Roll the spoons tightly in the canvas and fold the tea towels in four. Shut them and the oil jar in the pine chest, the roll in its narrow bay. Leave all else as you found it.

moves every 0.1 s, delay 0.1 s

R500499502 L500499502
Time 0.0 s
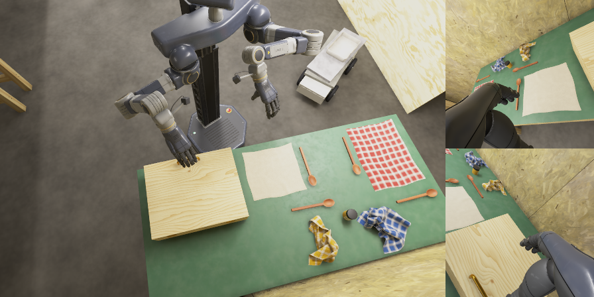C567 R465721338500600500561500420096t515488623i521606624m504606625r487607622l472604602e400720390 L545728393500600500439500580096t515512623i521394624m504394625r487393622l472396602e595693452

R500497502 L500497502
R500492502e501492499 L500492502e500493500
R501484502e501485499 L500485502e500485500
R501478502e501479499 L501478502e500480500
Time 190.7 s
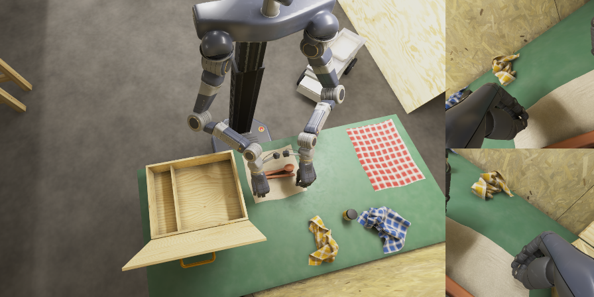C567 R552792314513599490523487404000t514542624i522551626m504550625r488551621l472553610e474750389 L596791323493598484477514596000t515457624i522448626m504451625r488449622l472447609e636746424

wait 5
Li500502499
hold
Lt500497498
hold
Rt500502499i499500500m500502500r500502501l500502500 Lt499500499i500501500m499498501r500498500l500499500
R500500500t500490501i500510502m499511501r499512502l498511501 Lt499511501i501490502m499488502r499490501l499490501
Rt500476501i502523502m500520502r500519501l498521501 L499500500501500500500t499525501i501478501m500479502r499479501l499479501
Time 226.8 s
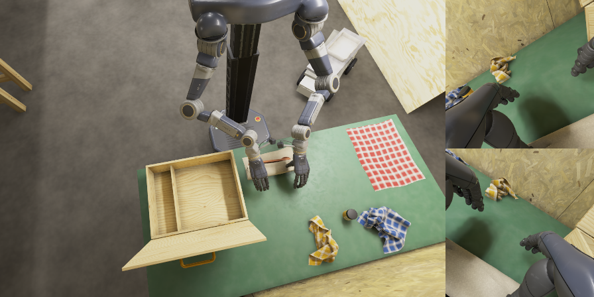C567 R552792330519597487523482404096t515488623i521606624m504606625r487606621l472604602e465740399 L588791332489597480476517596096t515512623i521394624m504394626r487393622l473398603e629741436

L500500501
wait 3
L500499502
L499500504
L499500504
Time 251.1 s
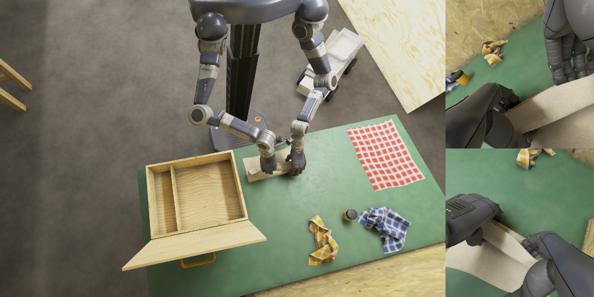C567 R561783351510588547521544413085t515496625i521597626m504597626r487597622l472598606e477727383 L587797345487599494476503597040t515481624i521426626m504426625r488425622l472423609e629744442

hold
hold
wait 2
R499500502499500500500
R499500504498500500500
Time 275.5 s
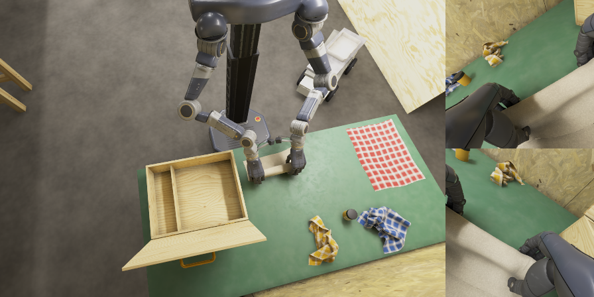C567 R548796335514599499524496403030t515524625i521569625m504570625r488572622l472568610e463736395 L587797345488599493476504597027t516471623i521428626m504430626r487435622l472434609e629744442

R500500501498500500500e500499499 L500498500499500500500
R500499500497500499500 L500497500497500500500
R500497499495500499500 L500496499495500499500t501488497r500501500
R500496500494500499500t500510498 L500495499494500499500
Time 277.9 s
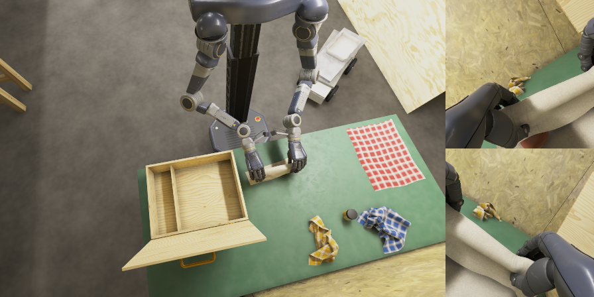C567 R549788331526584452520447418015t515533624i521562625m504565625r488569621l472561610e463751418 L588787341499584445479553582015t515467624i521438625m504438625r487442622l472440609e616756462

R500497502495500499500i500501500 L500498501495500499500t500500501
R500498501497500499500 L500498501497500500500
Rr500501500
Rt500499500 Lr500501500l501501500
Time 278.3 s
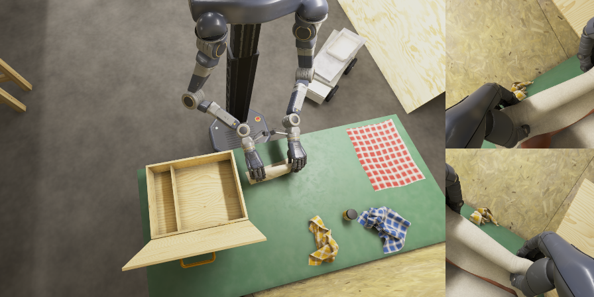C567 R549786331527580447519442421016t515533624i521563625m504565625r488570621l472561610e464753422 L588786341500581441480558579016t515468625i521438625m504438625r487443622l472441609e612758465

Lt500498499i500501500m500501500
hold
Rt500501500 Ll500501500
Rt500502500i500499500
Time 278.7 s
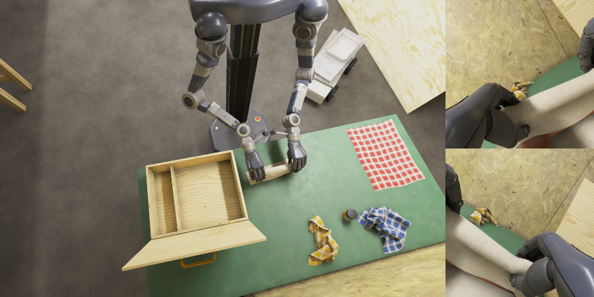C567 R549787331527580447519442421017t515531624i521563625m504565625r488570621l472561610e464753422 L588786340500581441480558579015t515468624i521438625m504439625r487444622l473442609e612758465

Rt500503500
R500499502t500502500 L500500502499500499500
R499500503499500500500t500501500 L500500504
R498500506498500500500 L499500506499500500500
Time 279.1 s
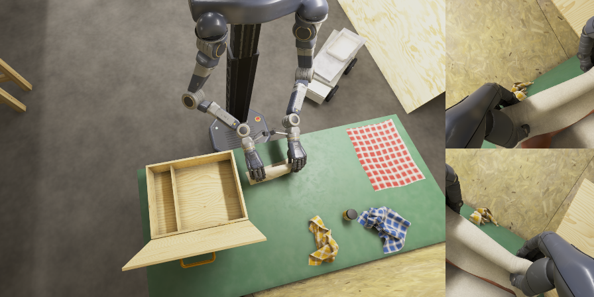C567 R549786331527580447519441421016t515533624i521562625m504565625r488570621l472561610e464753422 L588787341501580440480559579015t515468624i521438625m504439625r487444622l472442609e611758466

R498501508498500500500 L499501508498500500500
R498501509498500500500 L499502510498500499500e484503513
R498501509498500500500t499500500r500501500 L499502510498500499500e481503514
R498502508498499499500 L498502509497500499500e482503512
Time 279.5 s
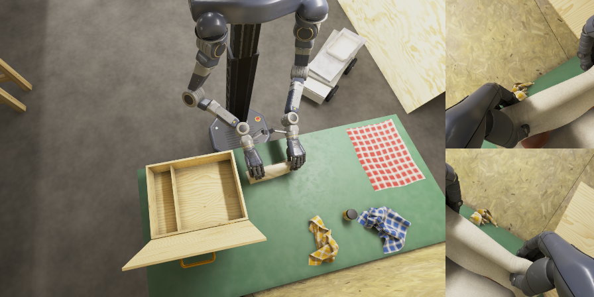C567 R548787335527578444519439423016t516532624i521562625m504565625r488571621l472561610e464754427 L587787344501578438481561577015t515468624i521438625m504439625r487444622l472442609e603760472

R498502508 L498502508497500499500e490501510
R498503508498500500500 L499503508498500499500e500499507
R498504508497500500500 L499504508497500499500e508498505
R498505507496500499500 L499505509497500499500e512498503
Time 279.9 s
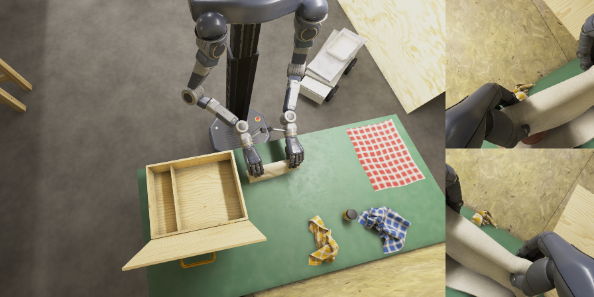C567 R547788337528576442519436425016t515532624i521562625m504565625r488571621l472561610e463754430 L587788347502576435482564575015t515468624i521438625m504439625r487444622l472442609e601760475

R498505507496500499500 L499506508497500500500
R499505506497500499500 L499505506497500500500
R499504505498500500500 L498504505497501499500
R499503504499500500500 L499502504
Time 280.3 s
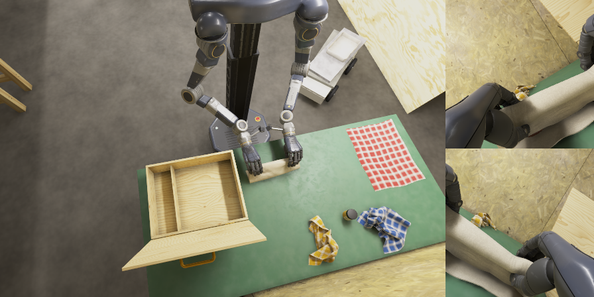C567 R547791340529573438518432429016t515532624i521562625m504565625r488571621l472561610e462754431 L586791349503573431483568571015t515468624i521438625m504439625r487444622l472442609e608759476

L499500502499500500500
L500499501
hold
hold
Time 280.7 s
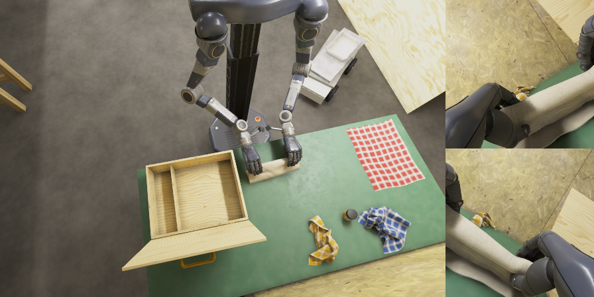C567 R547791340529573438518432429016t515532624i521562625m504565625r488571621l472561610e462754431 L586791349503572431483569571015t515468624i521438625m504439625r487444622l472442609e609758475

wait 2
R500500502 L500500502
R500501503 L500501503
R499502504499500500500 L499502504
R499502504 L499503505
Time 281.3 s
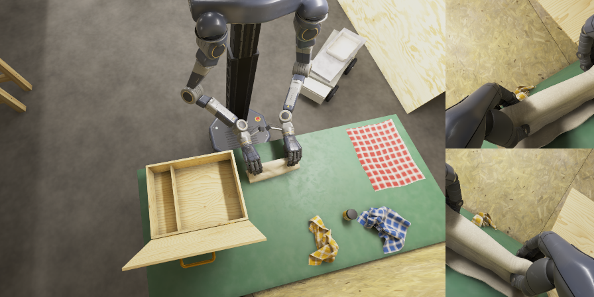C567 R547792341529572438518432429016t515532624i521562625m504565625r488571621l472561610e462754431 L586792350503572431483569571015t515468624i521438625m504439625r487444622l472442609e610758476

R499503504500500499500 L499504505501500501500
R499504504 L499505505
R499504504501500500500 L499506504
R499503504 L499507504502500500500
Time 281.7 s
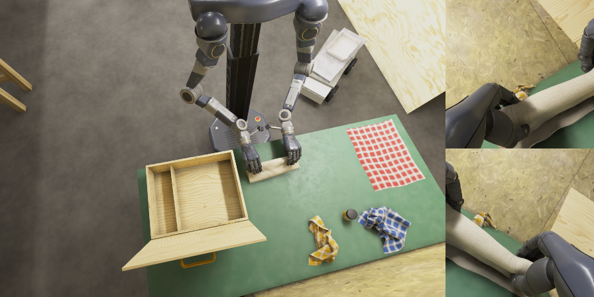C567 R546793342530572438517432429016t515532624i521562625m504565625r488571621l472561610e461754431 L586792352502572431482569571017t515468624i521435626m504437626r487444622l472442609e611758476

R500503503 L498508503
R500502502501500501500 L498508502
R500501501 L499506501
hold
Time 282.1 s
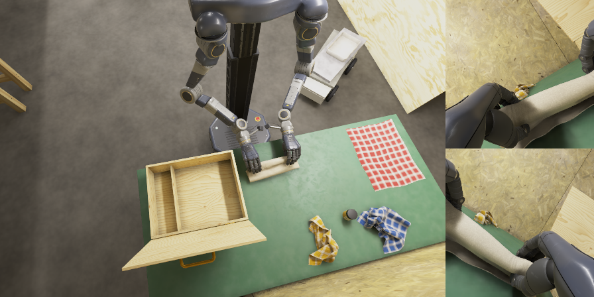C567 R546794343529573439518433428016t515532624i521562625m504565625r488571621l472561610e461754431 L585793353503572431482568571017t515467624i521435626m503436626r487444622l472442609e612757476

hold
hold
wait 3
R500500499
hold
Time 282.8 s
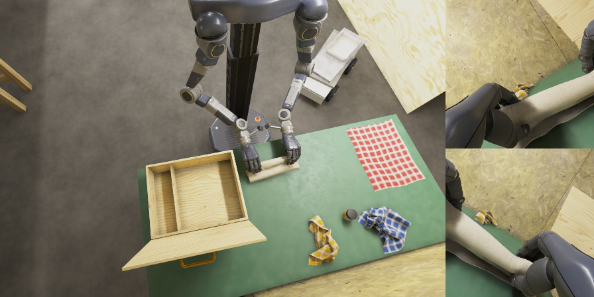C567 R546794343529573439518433428016t515532624i521562625m504565625r488571621l472561610e461754431 L585793353503572431482568571017t515467624i521435626m503436626r487444622l472442609e612757476

R501500500
hold
hold
R500499499500500499500 L499505499503501501500
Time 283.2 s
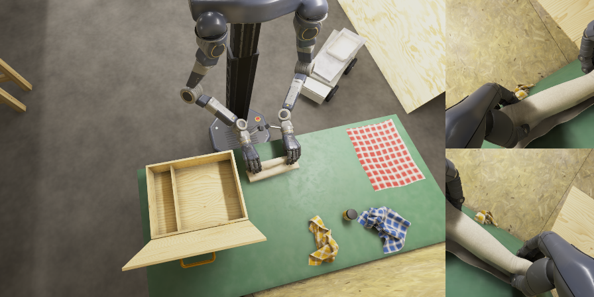C567 R546794343529573439518433428016t515532624i521562625m504565625r488571621l472561610e461754431 L585793353503572431482568571017t515467624i521435626m503436626r487444622l472442609e612757476

R500499497 L499504497
R501500495501500500500 L500504494503501500500
R502500494 L500504493503501500500
R502499493501500500500 L500505493
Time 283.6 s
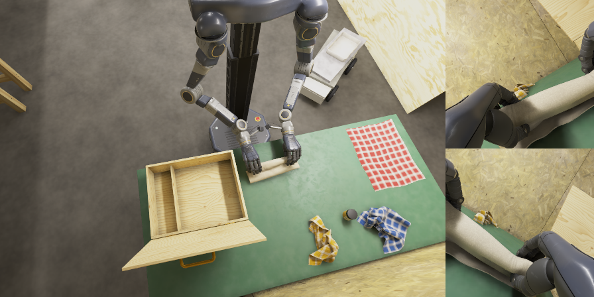C567 R547794342530574439517433428016t515532624i521562625m504565625r488571621l472561610e462754431 L586793352502574432482567572017t515467624i521436626m503436626r487444622l472442609e611758476

R502499493e507504503 L500505492503500501500
R502500493501500500500 L500505492
R501500493 L499505493502501500500
R501499493501500500500 L499504493502501500500
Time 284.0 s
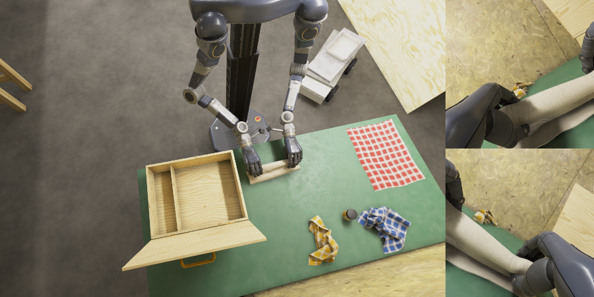C567 R548794338530574440518434427016t515532624i521562625m504565625r488571621l472561610e465756432 L587793348502575434481565574017t515467624i521434626m503436626r487444622l472442609e604760475

R501499493 L498503494
R501499495 L498502496
R501499497500500500500 L499501498501500500500
R501499498 L500501499
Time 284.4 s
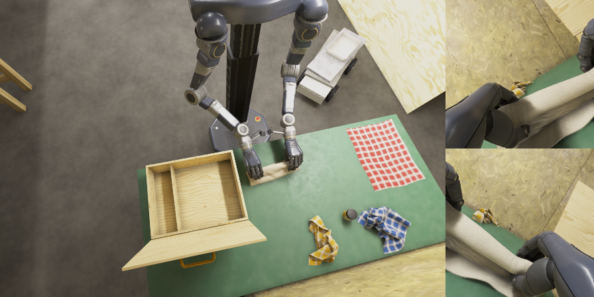C567 R548794335530575441518435426016t515532624i521562625m504565625r488571621l472561610e467756431 L587794345501576435482564575017t515468624i521434626m504438626r487444622l472442609e591761474

hold
hold
L499501502
hold
